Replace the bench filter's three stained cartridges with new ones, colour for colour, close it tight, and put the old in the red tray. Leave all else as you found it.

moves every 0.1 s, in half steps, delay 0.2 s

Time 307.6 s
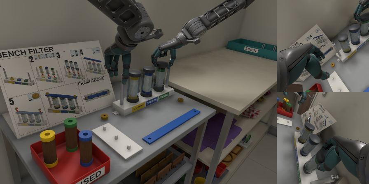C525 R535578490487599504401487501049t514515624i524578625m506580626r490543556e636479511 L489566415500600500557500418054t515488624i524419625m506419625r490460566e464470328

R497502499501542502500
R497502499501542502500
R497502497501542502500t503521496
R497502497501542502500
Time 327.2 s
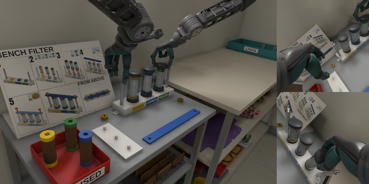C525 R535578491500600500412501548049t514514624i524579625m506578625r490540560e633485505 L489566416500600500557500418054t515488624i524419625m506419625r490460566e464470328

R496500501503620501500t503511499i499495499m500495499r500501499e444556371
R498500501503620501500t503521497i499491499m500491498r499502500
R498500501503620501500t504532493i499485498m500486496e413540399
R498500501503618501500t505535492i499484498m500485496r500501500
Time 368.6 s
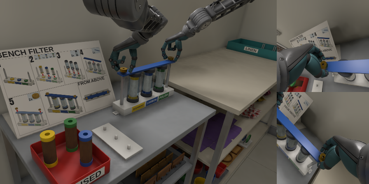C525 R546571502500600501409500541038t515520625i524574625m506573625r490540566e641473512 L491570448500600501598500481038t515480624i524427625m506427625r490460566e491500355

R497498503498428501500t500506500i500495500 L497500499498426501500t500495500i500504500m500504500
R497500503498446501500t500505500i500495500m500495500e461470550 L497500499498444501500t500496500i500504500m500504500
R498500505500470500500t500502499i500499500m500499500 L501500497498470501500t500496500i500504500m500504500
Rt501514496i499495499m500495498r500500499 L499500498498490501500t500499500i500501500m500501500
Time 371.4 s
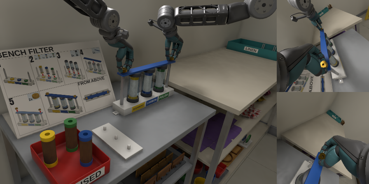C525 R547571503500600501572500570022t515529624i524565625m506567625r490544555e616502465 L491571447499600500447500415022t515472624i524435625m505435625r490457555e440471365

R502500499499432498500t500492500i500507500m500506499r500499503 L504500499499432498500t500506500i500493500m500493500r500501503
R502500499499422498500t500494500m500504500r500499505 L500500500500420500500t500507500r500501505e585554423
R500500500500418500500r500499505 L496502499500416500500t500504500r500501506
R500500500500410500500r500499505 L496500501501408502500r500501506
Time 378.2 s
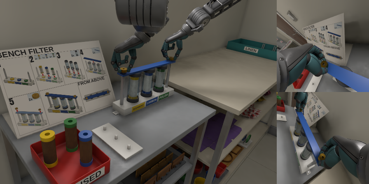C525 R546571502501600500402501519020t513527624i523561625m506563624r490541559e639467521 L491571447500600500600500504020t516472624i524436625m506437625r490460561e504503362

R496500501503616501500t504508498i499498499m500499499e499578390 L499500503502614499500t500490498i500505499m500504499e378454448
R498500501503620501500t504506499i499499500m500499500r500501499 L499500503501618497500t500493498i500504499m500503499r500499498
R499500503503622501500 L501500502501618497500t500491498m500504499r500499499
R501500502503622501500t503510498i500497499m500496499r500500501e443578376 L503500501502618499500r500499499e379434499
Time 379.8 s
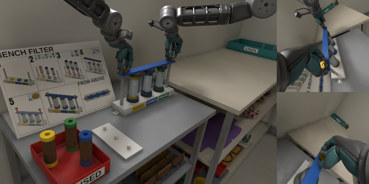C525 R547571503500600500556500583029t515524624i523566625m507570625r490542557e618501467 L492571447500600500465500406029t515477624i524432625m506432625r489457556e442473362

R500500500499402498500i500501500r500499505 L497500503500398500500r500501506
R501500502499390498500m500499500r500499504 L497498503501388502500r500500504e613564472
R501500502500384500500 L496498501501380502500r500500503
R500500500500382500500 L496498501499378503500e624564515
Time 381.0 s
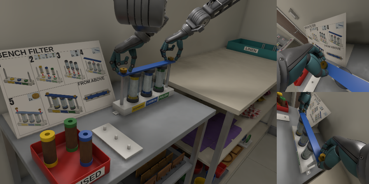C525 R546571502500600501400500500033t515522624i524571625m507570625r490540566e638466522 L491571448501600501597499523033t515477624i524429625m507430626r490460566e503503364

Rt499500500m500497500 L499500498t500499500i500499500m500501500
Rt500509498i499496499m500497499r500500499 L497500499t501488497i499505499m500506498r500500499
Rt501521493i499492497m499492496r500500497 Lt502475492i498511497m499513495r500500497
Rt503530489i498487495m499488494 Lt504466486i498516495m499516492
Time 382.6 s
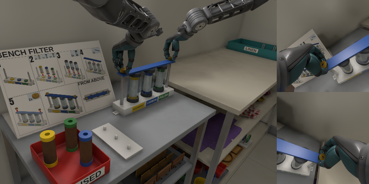C525 R547571503499600500456500590022t514526624i524563625m507564625r490542556e641483498 L491571448500600500564500423022t515473624i524435625m507436625r490458556e476494350

R500500500501608502500t503515496i499494498m499491497 L500500500500606500500t501476492i499510497
R500500500501598502500i499495498e420544414 L502500499499598498500t501478493i499508497
R500500500500590500500t502514496r500501499 L502500499499590498500t501480494i498508498m500511496e412442569
R499500498502584499500t501512497e424526455 L502500499501582497500t501482495i499506499m500510497e426444577
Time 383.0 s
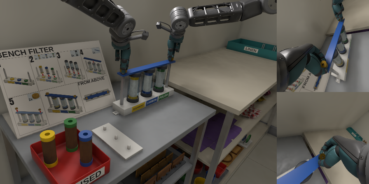C525 R547571503499600500531501595020t516528624i523563625m506565625r490542557e629497474 L491571447499600500493500400021t515472624i524436625m506436625r490457556e454481352

R499500498502560499500t501505499i500498500m500496499r499500500 L500500500502558499500t500492498i500503499m500504498
R499500498500530500500t500499500i500500501m500500499r500499501 Lt500501500i501500500m499500500
R501500497500490500500t501497500i500502500m500502500 L502500499499488498500t500502500i500498500m500497500
R499500498499454498500t501495500i500504500m500504500 L502500499499454498500t500504500i500496500m500496500e544536444
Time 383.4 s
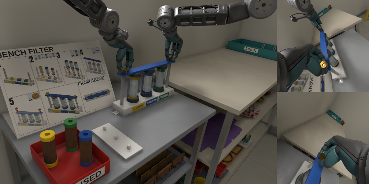C525 R547571503500600500571500570021t516529624i524564625m506566625r490543556e615502464 L491571447499600501447500415022t515473624i524435625m506435625r490457556e439471366

R501502497499430498500t500493500i500508499m500506500r500499503 L502500499499430498500t499506500i500492500m500492500r500502503
R500500500500424500500i500509500r500499505e567474563 L501500502500422500500t500505500i500494500r500501505
R503500501500422500500t499497500i500505500r500499505 L498500501500420500500m500496500r500501505e587552439
R503500501500412500500r500499505 L498500501500410500500r500501506
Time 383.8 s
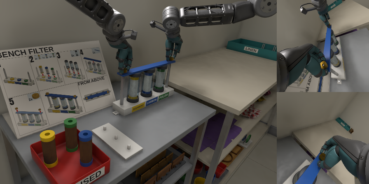C525 R546571503500600500545500590034t516522624i524570625m506572625r490542559e621500469 L492571448501600500477500403034t515478624i524429625m506429625r490458557e446476358

R500500500500398500500r500499504 L496498501501394502500r500501505
R502500499499388498500e564430613 L500500500498384501500r500501504e626566485
R503498501499384498500r500500502 L499498503499380503500
R497498503500382500500 L495498504499380503500e630560530
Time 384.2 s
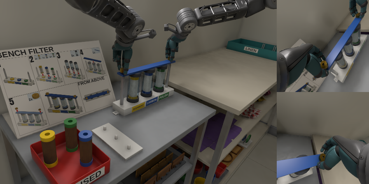C525 R546571503500600500481500598038t515520624i524573625m506574625r490540565e635492485 L492571447501600500541500409038t515480624i524427625m506426625r490459565e465487348

R500500500498382501500 L502500499501380502500
R501500502497388499500 L499500498499386503500e621542561
R499498503497398499500 L500500500498394501500
R496498501498406501500t500504500i500496500m501495500 L500500500498404501500t500495501i500504501m500505500e579524572
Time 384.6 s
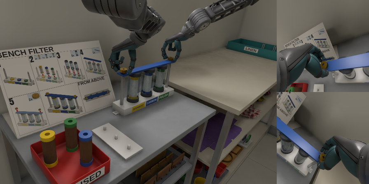C525 R546571502500600501415500552038t515520624i524573625m506574625r490540566e642476508 L491571448501600501595500468038t515480624i524427625m506426625r490460566e491499352

R496498501498420501500 L502500499498418501500t500495501
R498500505498432501500t500504500i500496500m500495500 L499498503498430501500t500495500i500505500m500505500
R498498505498452501500t500503500i500496500m500495500e463472545 L500498500498452501500i500502499m500501499
Rt500498500i500496500 L500500500498476501500t501487497i499507498m500506498r500500499
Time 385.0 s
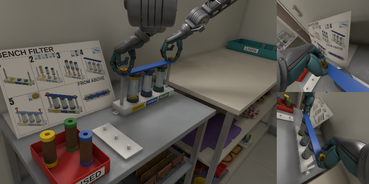C525 R546571502500600501400500493031t515524624i524570625m507569625r490540566e637465525 L491571448500600500595500531030t515476625i524431626m506431626r490460566e508504365

R497500499t499500500i500501500m500500499 Lt502475492i498512497m500511496r500500497
R497502497500500500500t500512498i499495499m500495498r500500498 L497500499500500500500t504464485i497517495m500516494
Rt502527492i498489497m499489496r500500497 L497500499t504465485i498517495r500500497
Rt504539484i498482494m499483493r500500497 Lt503467487i498516495r500500497
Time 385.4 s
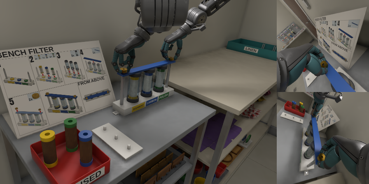C525 R546571503500600500403500477028t515524624i524567625m506566624r490540566e633461530 L491571448500600500589500546021t515471624i524435625m506435624r490459564e514504371

R496500499500504500500t504538483m499483492r500500497 L497500499500506500500t502473490i498513496m499511496
R494500500500526500500i498483494m499483493r500500497e518514479 L497500499500528500500t502477492i498511497m499509497r500500497e471500478
R493500498500548500500t504534485i498485494m499484493r500500497 L497500499500548500500t502482494i498508498m500506498
R493500498501566502500t503529489i498488496m500487495r500500497e541538441 L497500499500566500500t501488497i498505499m501503499r500499497
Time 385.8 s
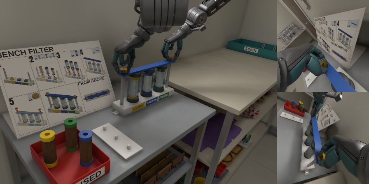C525 R546571503500600500402500479020t515528624i524564624m506563624r490540562e633461530 L491571448500600500590500543020t515471624i524436625m506436624r490459560e514504370

R494500500501578502500t502524492i499491498m501490497r500501497 L497500499500578500500t500489497
R494500500501588504500t502518495i499495499m501493498r500501497 L497500499502588499500t500491498i499505499m500503500r500499498
R494500500501600504500t502514496i499497499m500494498 L498500501502600499500r500499499e398468439
R494500502501612502500t503511498i499499500m500496499r500501498 L498500501502610499500t500490497m500503499r500499499
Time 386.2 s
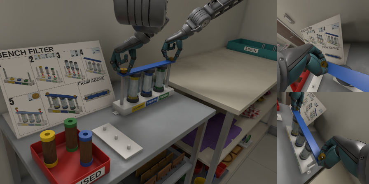C525 R546571503501600500403501526021t514527624i524563625m506564625r490541558e640468520 L491571448500600499600500497022t516472624i523435625m506435625r490459557e503503361

R494500502501620502500t503508498i500500499m500497499e488582383 L498500501502618499500r500499499e371448453
R496500501503620501500t503510498i500499500m500496499r500502499 L500500500502620499500
R496500501503620501500t503512497m500495498 L500500500502620499500t500488497i499506498m500504499e373434488
R498500501503620501500t504517496i499496499m499493497e433574377 L500500500502618499500t500483495i499508497m500506498
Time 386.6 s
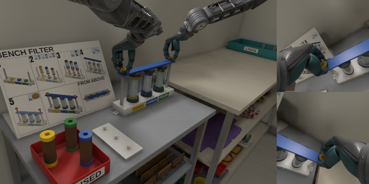C525 R547571503500600499449501586022t514526624i523563624m506564625r490542556e642481499 L491571448500600500570500428022t516472624i524435625m506435625r490457556e481495350

R498500501503610501500t504519494i499494498m499490496 L500500500502608499500t501482495
R498500501503600501500t504518495 L500500500502596499500t501481494i499509497m500507497
R498500501500592500500t504518495i499493498m500489496 L502500499499590498500t501480494i498510497m500508497
R498500501500586500500e422528447 L502500499499584498500t501481494e417444576
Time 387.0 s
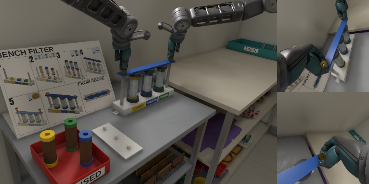C525 R547571503500600500523500597021t514528624i523563625m506565625r490544555e630496476 L491571447499600500500500400021t516471624i524435625m506435625r490457556e457483350

R497500499500572500500t502512497i500496499m500492498 L500500500499570498500t501489497i499505498m500505498e434452572
R499500498500544500500t501503500i500499500m500498500 L500500500500542500500t500498500i500501500m500501500
R497500499500510500500t500498500i500501500m500501500 L500500500500508500500t500501500i500498500m500498500
R499500498500468500500t500496500i500503500m500503499e529492528 L502502499499468498500t500503500i500497500m500496500e528522465
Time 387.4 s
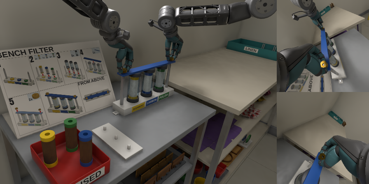C525 R547571503500600500570500571021t514528624i523564625m506565625r490544555e616501464 L491571447500600500449500414022t515471624i524435625m506435625r490457556e441472363

R499500498500438500500t500493500i500506500m500506500r500499501 L502502499499438498500t500506500i500494500m500493500r500500501e553540439
R502500499502420499500i500508500m500506500r500498505 L503500501499420498500t500507500i500493500m500494500r500501505e573550431
R500500500500416500500t501496500i500506500 L499498503500412500500t499505500i500496500
R500500500500406500500m500501500r500499505 L498498501500404500500r500501505e600558446
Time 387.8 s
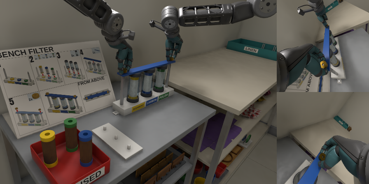C525 R547571503500600500549500587032t514523624i523569625m506571625r490543556e620501468 L492571447500600500472500404032t516476624i524429625m506429625r490457556e444475359

R501500502499396498500r500499505 L498500501501392502500r500501505
R503500501499386498500r500499505e567430616 L499498503501384502500r500501505e622566484
R503498501500384500500 L500500500499380503500r500501503
R500500500498382501500 L496500501499380503500e628560527
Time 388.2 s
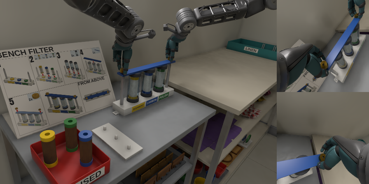C525 R546571503501600500483500599038t515520624i523574625m506573625r490541563e634492484 L491571448501600500539500408038t515480624i524427625m506427625r490459563e463486348

R498500501497382499500 L500500500498380501500
R499498503497388499500 L498500501498384501500e609544561
R499498503498396501500 L500500500498394501500
R498500501498406501500t500504500i500496500m500495500 L497498499499404503500t500495500i500504500m501504500r500500501e584526568
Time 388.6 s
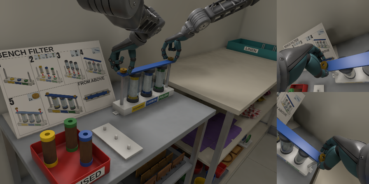C525 R546571503501600501416500554038t515520624i523574625m506573625r490540566e642477507 L491571448501600500594499467038t515480624i524427625m506427625r490460566e489498352

R499500503498418501500 L501500497498416501500
R499500504498430501500t500504500i500496500m500495500 L500500500498428501500t500495500i500504500m500504500
R498498505500450500500t500503500i500496500m501496500e462470549 L501500502498448501500t500496500i500504500m500504500
R497498503500476500500t500500501i500496500 L502500499498474501500t500501500i500504500m500504500
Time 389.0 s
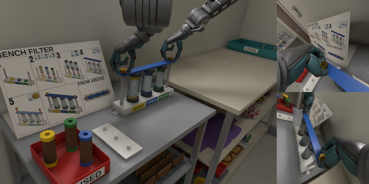C525 R546571502500600500400500494031t515524624i523570625m506569625r490541566e637465524 L491571448500600501595500530031t515476624i524430625m507430625r490460566e506504365

Rt499500500i500501500m500499500 Lt501500500i500501501m500501501
Rt501510497i500497499m499496498r500500499 Lt501489498i499503499m500503499r500500499
Rt502524493i499491498m499490496r500500497 Lt502474492i498510497m499510496r500500497
Rt504535486i498484495m499485493 Lt504463485i498517494m499516493
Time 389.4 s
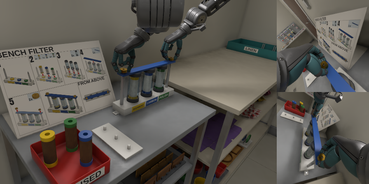C525 R546571502500600501403500477028t515524625i523568625m506566625r490541566e632461530 L491571447500600500589500546027t515475624i524433626m506433625r490460566e512504370

R494500500500502500500t504537483i498484494m499483492r500500497 Lt503472490i498513496m500511496r500500497
R493500498500520500500t505538483i498483494m500482492r500500497 L496498499t503475491m500509496r500500497
R493498498498540501500t504535485i498484494m500484493 Lt503478492i498509497m500507497r500500497
R494500496499556503500t504532487i498486495m500486494r500500497 Lt502482494i499507498m500505498r500500497
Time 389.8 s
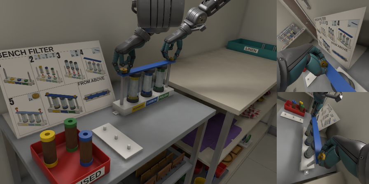C525 R546571503500600501402501479020t515528623i523564624m505562624r490541562e632461530 L492571448500600500589500546020t515471624i523435625m506436624r490460563e512504370

R494500496501568502500t503526491i498490497m500489496e542542428 Lt502486496i500506499m500504499r500500497
R493500498501576502500t503519494i499494498m501493497r500501497 Lt502488497m500503499
R493500498501586502500t503515496i499495499m500494498 Lt502489497i499505499r500499498
R493500498501594504500t503513497i500497500m500496499 Lt501491498i499504499m500502499r500499498
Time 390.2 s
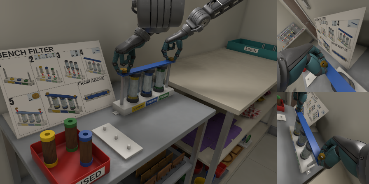C525 R547571503501600500402501519021t514528624i523564624m506563624r490541558e640468519 L492571448500600500589500546021t515471624i524434625m506435625r490460559e512504370

R495500498501586504500t502512498i500498500r500501499
R496500499501570502500t502509498i500499499m500497499 Lr500499499
R496500499502542499500t502503499i500500499m500498499 Lt502489497
R496500499502516499500t501499500i500501500m500500499r500499501 Lt502487497i500506498m500504499r500499499
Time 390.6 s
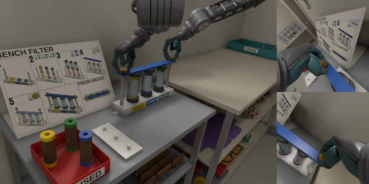C525 R547571503500600500428500570022t513526624i524564625m506564625r490542556e644478501 L491571448500600500589500546022t515472624i523434625m506435624r490459557e512504370

R496500499501482502500t501497500i500503501m500502500e500488523 Lt502486496i500507498
R496500499501454502500t501496500i500505501m500504500 Lt502485496i499507498m500505499
R499500503500428500500t501494500i500507500m500508500r500499504 Lm500504499
R501500502499412498500t501496500r500499506 Li499506499
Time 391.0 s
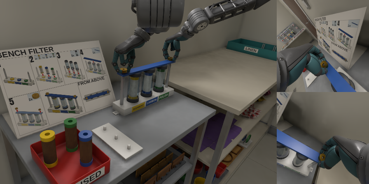C525 R546571503500600500430500572027t514523624i524566625m506566625r490541557e644481496 L491571448500600500589500545021t515472624i524435625m506436624r490457556e512504370

R501500502499408498500t501499500r500499506 Lt501486497m500503499
R500500500499414498500i500502500r500500505 Lt502487497i499505499
R498498501500422500500t500506500i500497500m500496500 Lt502489497m500502499
R499498503498430501500 Lt501491498i499503499m500501500
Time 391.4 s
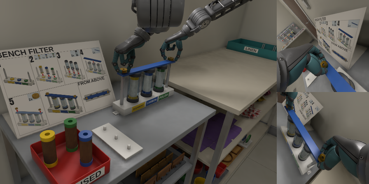C525 R546571502500600500402500520038t515519624i524572625m506573625r490540564e642471514 L491571448500600500589500545021t515472624i524435625m506436625r490457556e512504370

R499500503498450501500t500505500m500496500r500500501e460468555 Lt501493498i500502499r500500501
R499500504500476500500t500499500i500497500m500496500 Lm500501500r500500502
Ri500497501m500496501 Lt501493499
Ri500497500 Lt501490498i499504499m500502499
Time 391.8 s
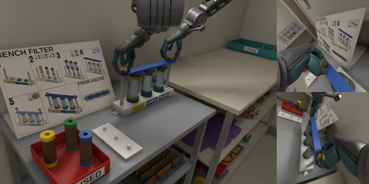C525 R546571503499600501402500478030t515524624i524569625m506569625r490540566e634463528 L491571448500600500589500545022t514473624i523435625m506436625r490457556e512504370

Rt500505500i500499500m500499500 Lt502487497i499505499m500503499
Rt502519496i499494498m500493497r500500498 Lr500500499
Rt500505500i500499500m500499500r499500500 Lt502488497
R496498499498502501500t501511497i499495499m500494498r500500499 L497500499500504500500t502486496i499506498m500504498
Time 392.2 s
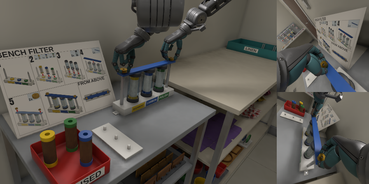C525 R546571503500600501403500478026t515525624i524566625m506565625r490540566e633462529 L491571448500600500589500545022t515473624i523435625m506436625r490457557e512504370

R495500498498522501500t503529489i498486496m499486494r500500498e518514479 L498500501500524500500t503476493i499511497m500508497
R495500498500544500500t506544478i497479492m499479489r500500497e533526456 L496500501500548500500t504468487i498515495m499512494
R496500495500560500500t505541480i498481492m499482491r500500497 L496500499502564499500t504468487i498516495m499513495
R494498496501574502500t507540481i498481492r500500497 L496500499502578499500e424486442
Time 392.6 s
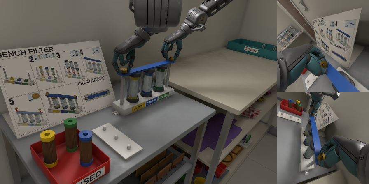C525 R546571503500600500401500487020t514527624i523563625m505562624r490540564e634463528 L492571448500600500593500536020t515471624i524435625m506436625r490457557e511504369

R493498498501586502500t507536484i497483494m500484493r500500497 L496498501502590499500t504470488
R493498498501594504500t507531487i497486495m502486494r500501497e527560397 L496500501501600502500t504472489i498515495m501511495
R494498500501596504500t507526491i498489497m502489496r500501497 L496500501501602502500t503474491i498513496m501509497r500499499
R495498498501598502500t507521494i499492498m501491497r500501497 L496500501502602499500t503477492i499512497m500508497e387454457
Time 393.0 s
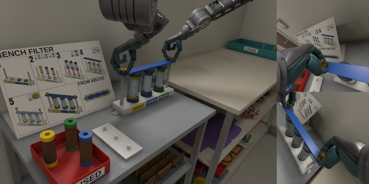C525 R547571503501600500408501538019t512528624i524563624m504561624r490540560e643471513 L491571448500600500598500481019t515471624i523435625m505437625r490457557e497502358

R495498498501596502500t507517495i498494498m499493497 L499500503502600499500t502479493i499511497m500507497
R493500498501592502500t507513497i498496499m499494498r500501498 L498500501502594499500t502481494i499510497m500506497
R495500498501586502500t507511497i499497499m500495498e458556400 L501500502502586499500t501482495i499509497m500505498
R495498498501578502500t507514497i499495499m500494498r500501499 L501500502501580497500
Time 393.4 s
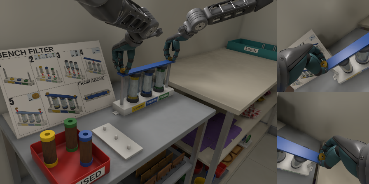C525 R547571503500600500451500587020t512527624i524563625m506562625r490542557e643484491 L491571447499600500564500423020t515471624i524435625m506437625r490456556e476493349

R495500498501572502500t508519495i499493498m500492497r500501500 L501500502499574498500t501479494i498511497m500507498
R493500498501568502500t509524493i498490497m500489496 L500500500500566500500t501477492m500507497
R493500498500562500500t509523493m500488495 L503500501502560499500i498512496
R493498498500554500500t510522493e447526453 L502500499502554499500t498478493m500506498
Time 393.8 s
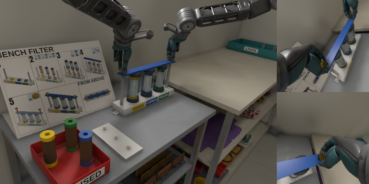C525 R547571503500600500501500600020t511528624i523563625m506563625r490543556e635493473 L491571447500600500515500401020t517471625i523434625m506437625r490456556e460484349

R494500500501546502500t512520494 L502500499499546498500i499514496
R496500499501532502500t513519494i499491497m499488495 L503500501499530498500t496476491i499515495m500507497
Rt514519494i499492497 Lt495476491
Rt515518495 Lt493477492i499514496
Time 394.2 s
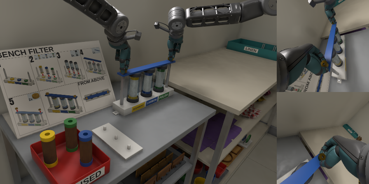C525 R547571503500600500535500594020t509528624i523563625m506564625r490543556e625498463 L491571447500600500480500402020t520471624i523434625m505438625r490456556e449478355

hold
Rt515519494
Rt509511498i499495499m500493498 Lt495487496i498508498m501504499
Rt501501500i500499500m500499500 Lt500499500i499500500m500501500
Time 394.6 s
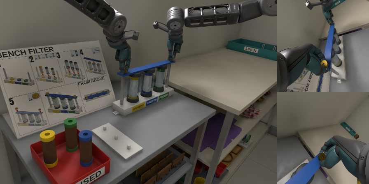C525 R547572503500600500538500593020t510528624i524563625m506564625r490543556e624499462 L491571447500600500478500402019t520470624i525435625m505438624r490456556e447477356

Rt500498500i500502500m500502500 Lt500502500i500498500m500498500
Rt501496500i500504500m500504500 Lt500503500i500496500m500496500
Rt503495500i500506500m500505500r500499502 L504500499t498505500i500495500m500493500r500501502
Rt504496500m500505499r500499505 Lt496505500i500497500m501492500r500502506
Rt504499500m500503499r500499505 Lt496503500r500503506
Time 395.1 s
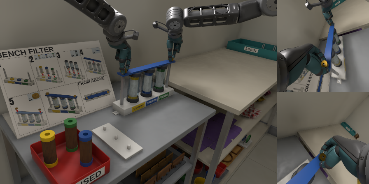C525 R547571503500600500538500592027t509525624i524566625m506568626r490543556e623499462 L491571448500600500477500403026t521474625i524431625m504435625r490456556e447477356

Rm501500500r500499505 Lt497501500m501498501r500502506
R500490500t502490500i500512500m501510500r500499505 L498492501t498509500i500491500m501491501r500501505
R502474499t501487500i500514500m500513500r500499504 L500474500t499513500i500487500m501487500
R506460498500498500500 L503460497500498500500t499511500e488482491
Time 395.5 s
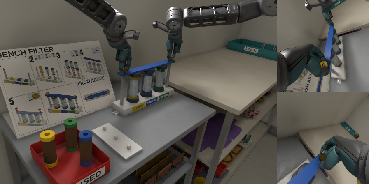C525 R547571503500600500538500592034t514522624i524570625m506572625r490541562e623499461 L491571447500600500477500403034t516478625i524428626m505428625r490460563e448477356

R514456493500492500500t501495500 L507454489500492500500e493482481
R528456484500484500500t501492500i499507500m500507500 L517456475500484500500t500507500i500494500m500494500e507486466
R544456474499474498500t500482500i499518500m500518500 L529456456500474500500t500517500i500483500m500484500
R556456465499466498500t500479499i500518500m500520500r500500501 L537456444500466500500t500521498i500479499m500479500
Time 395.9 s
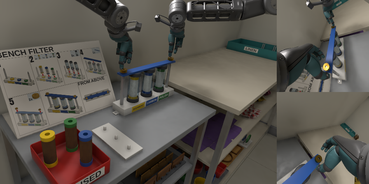C525 R548563502500600500535500594059t515510624i524584625m506585625r490541565e627497461 L492563446500600500481500402059t515490625i524416626m506415625r490460566e446474354

R561454461500462500500m500514500e595434534 L539454442500462500500m500485500
R560454460500462500500i500505499e594426543 L539454442498462501500
R558454460500462500500 L539454442498462501500
R553458464500464500500 L536458445500464500500
